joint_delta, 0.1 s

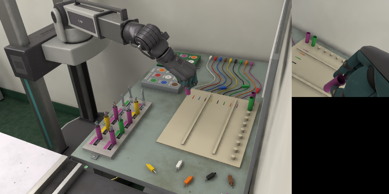R joints 26 95 140 28 -67 -26, 718 -206 978, 0 24 -97, 100 0 0, 11, tips 16 34 122, 23 62 123, 5 57 123, -8 29 64, -17 31 57. Torso joints 618. Base. Camera 999 -998 1517, -41 71 -57, 89 45 -7

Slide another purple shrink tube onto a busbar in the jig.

R548498479545461468489t500511497i499495499m500495498r500500499l501500501
